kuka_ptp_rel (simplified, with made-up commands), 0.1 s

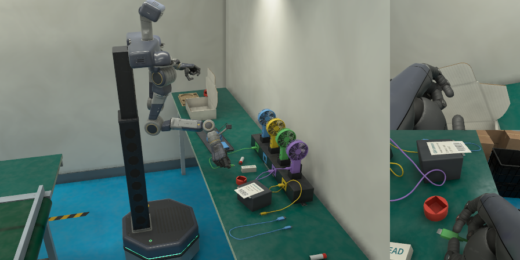R joints 44 -13 -24 98 -46 -62 110, 371 -405 51, 47 -15 -87, -31 -95 0, 2, tips 18 35 106, 19 58 108, 6 45 62, -10 44 56, -22 42 51. L joints 10 -3 51 137 48 -90 -15, 351 350 305, 44 -16 -88, -87 -34 -36, 17, tips 17 -25 106, 17 -70 108, 6 -44 74, -10 -41 66, -21 -39 60. Torso joints 693. Base. Camera -95 -1991 1051, 16 89 -43, 98 -20 -4

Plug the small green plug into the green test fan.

R: PTP_REL {A1 0.23, A2 0.97, A3 1.40, A4 0.98, A5 2.92, A6 1.79, A7 -4.24}
R: GRIP(0.0)
R: SET_thumb({thumb_x 0.4, thumb_y 0.4, thumb_z 1.0})
L: GRIP(16.8)
